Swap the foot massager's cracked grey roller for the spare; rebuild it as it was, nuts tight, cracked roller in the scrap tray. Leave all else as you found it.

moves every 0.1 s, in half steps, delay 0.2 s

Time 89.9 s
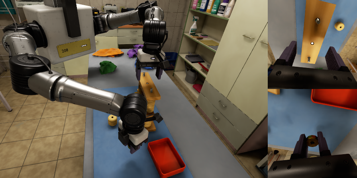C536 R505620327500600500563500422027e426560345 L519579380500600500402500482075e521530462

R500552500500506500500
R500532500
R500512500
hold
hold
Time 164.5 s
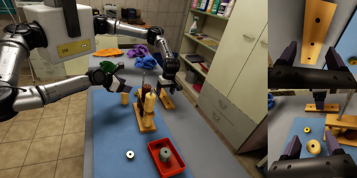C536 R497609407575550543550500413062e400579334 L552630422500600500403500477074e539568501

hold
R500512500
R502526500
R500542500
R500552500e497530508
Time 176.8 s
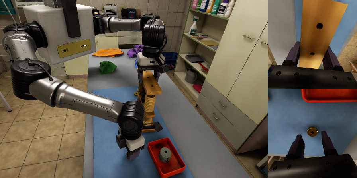C536 R503628326500600500549500413044e426564345 L519583380500600500402500482056e525544461

R500540500 L500524500
R500536500 L500524500
R500524500 L500518500
L500510500
R502502500
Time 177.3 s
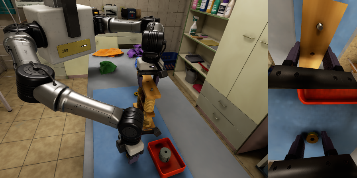C536 R503635327500600500549500413044e427568346 L519588380500600500402500482056e525547461

R502500500
R500500500500500500460
R500500500500500500460
R500500500500500500460
R500500500500500500460
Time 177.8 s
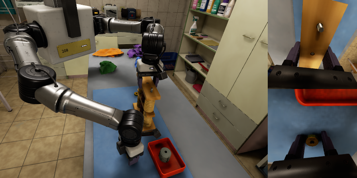C536 R503637326500600500549500413044e427569346 L519589380500600500402500482056e526548462

hold
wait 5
L500502500500500500518
hold
hold
hold
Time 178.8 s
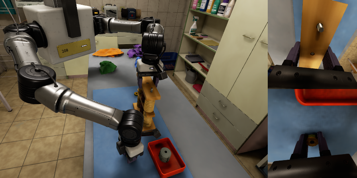C536 R503637326500600500549500413027e427569346 L519589380500600500402500482056e526548462

hold
hold
R500494500 L500496500
R500482500 L500490500
R502462500500494500500 L500480500
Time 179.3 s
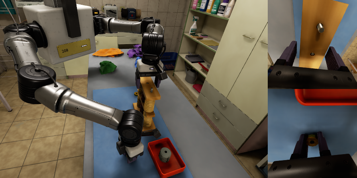C536 R503637326500600500549500413027e427569346 L519590380500600500402500482074e526548462

R504442500500484500500 L500470498
R506432502500474500500 L498464506496500500500
R506434502500466500500 L495460518490500499500e514476531
R506442502500462500500 L495470538482500495500
R508444501500460500500 L492486557474500494500
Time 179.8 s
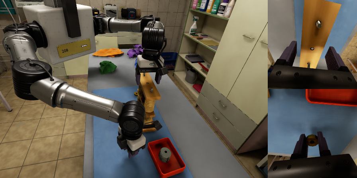C536 R504626327500600500558500418027e426563345 L519584380500600499402500483074e526546462

R508444503500460500500 L489498569468500494500
R508444503500460502500 L485502571466500494500
R508444501500460500500 L485508571465500492500
R508444501500460500500 L487514569465498492500
R506444502500460500500 L488516563468500494500
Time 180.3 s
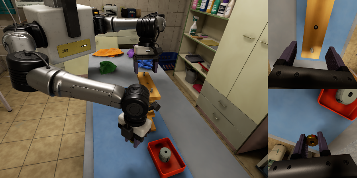C536 R506611327500600500583500444027e427556345 L517580395505597475402500483074e536546485

R508442501500460500500 L489516549474500496500
R508444501500460500500 L494520523484500499500
R508442499500460500500 L500528494e500512504
R508444501500460500500 L504534476
R508446503500460500500 L506532474
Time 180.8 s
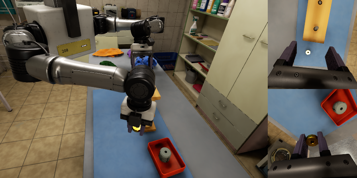C536 R508598327500600500596500474027e428549347 L514583408509587452402500482074e540553506

R509450507500460500500 L505524482500500498483
R509454511500460502500
R511460517500460500500 L500502498500500500500
R512466523500460500500 L500500500
R512472527500460500500
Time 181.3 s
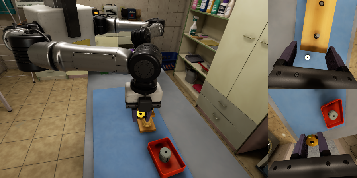C536 R510583329500600500599500513027e432543351 L515591404509587451402500482072e540555503

R512476533500460500500
R515484539500460500500
R513488543500460500500
R513492547500460500500
R516494551500460500500
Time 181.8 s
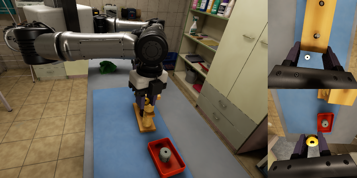C536 R514576337500600500588500548027e434540354 L515591404509587451402500482057e540555503

R516498555500460500500
R516500555500460500500
R516500553500462500500e511492515
R516500555500460500500
R516500555500460500500
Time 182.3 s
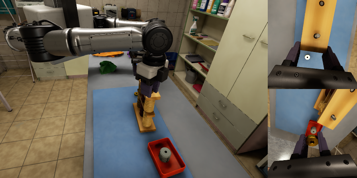C536 R517575348500600500567500574027e437539357 L515591404509587451402500482057e540555503

R516506551500462500500
R513514541500470500500
R508524528500482500500
R503522512502490500500
R500512504
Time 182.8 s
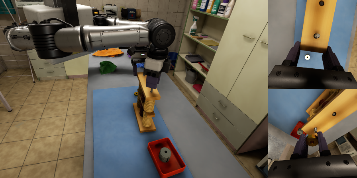C536 R522576363500600500536500593027e441539361 L515591404509587451402500482057e540555503

hold
hold
hold
R500504498
R500508498
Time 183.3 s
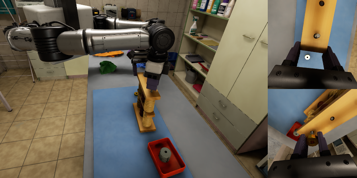C536 R522579365500600501532499595027e441540361 L515591404509587451402500482057e540555503

R500512500
R500512500
R500510500
R498508500
hold
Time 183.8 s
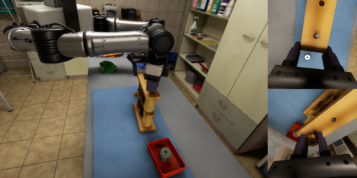C536 R522581364500600501532499595027e441542360 L515591404509587451402500482057e540555503

hold
hold
R500504500
R500508500
R500510500
R498508500498508500500
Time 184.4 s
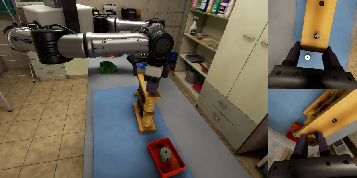C536 R522583364500600501532499595027e441542360 L515591404509587451402500482057e540555503

R498504500500546500500
R498504500500590500500
R498504500500612500500
R500504502500616500500
R500504502500618500500
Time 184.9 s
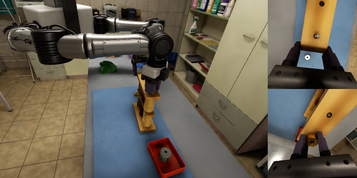C536 R522584364500600500560500580027e441542360 L515591404509587451402500482057e540555503

R500504502500618500500
R500504502500618500500
R500504502500618500500e500490502
R502504502500618500500
R502506502500618500500
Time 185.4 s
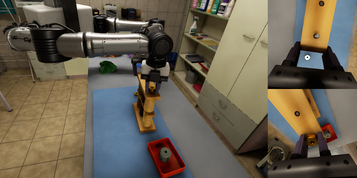C536 R522584364500600500598500479027e440541360 L515591404509587451402500482057e540555503

R502506502500618500500
R502506502500618500500
R502506502500618498500
R502506500500618498500
R502506500500616498500
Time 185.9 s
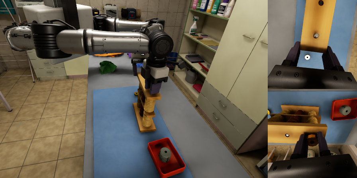C536 R522584364499600500531500405027e441539361 L515591404509587451402500482057e540555503

R502506500500618498500e500490502
R502506498500618498500
R502506498500618498500
R504506498500618498500
R504506498500618498500
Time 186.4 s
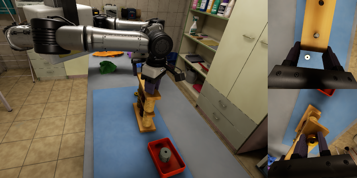C536 R522584365500600500434499425027e440536361 L515591404509587451402500482057e540555503

R502506496500618498500
R502506496500618498500e500484506
R502504496500618500500
R502504496500618500500
R502504496500620498500
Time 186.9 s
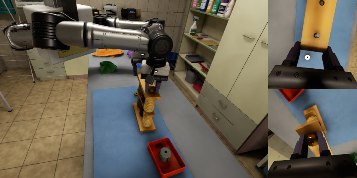C536 R522584365500600500402500519027e441533362 L515591404509587451402500482057e540555503

R500506496500612498511
R500506498500574500500
R500506498500532500500
hold
R500500500500502498500
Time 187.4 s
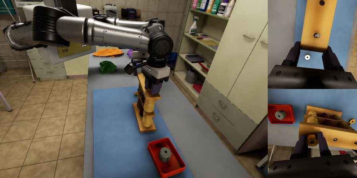C536 R522584365499600500450499586032e441531364 L515591404509587451402500482057e540555503

hold
hold
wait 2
R500500500500456500500
R500500500500412500500
R500500500500390500500
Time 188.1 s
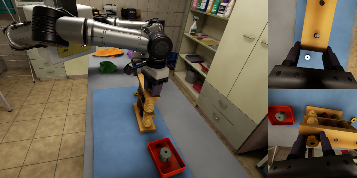C536 R522584365500600500451500587038e441531364 L515591404509587451402500482057e540555503

R500500498500390500500
R500500498500388500500
R500500500500388500500
R500500500500388500500
R500500500500388500500
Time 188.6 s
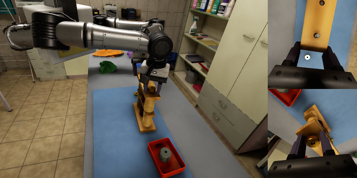C536 R522584364500600500401500516038e441534362 L515591404509587451402500482057e540555503

R500500500500388500500
R500500500500388500500
R500500500500390500500
R500500500500390500500
R500500502500388500500
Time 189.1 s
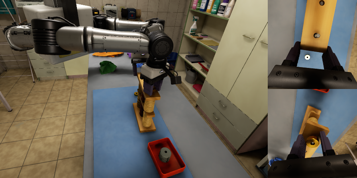C536 R522584364500600500434500425038e441537361 L515591404509587451402500482057e540555503

R500500500500388498500
R500500500500388500500
R500500500500390500500e500502500
R500500500500388500500
R500498500500388500500
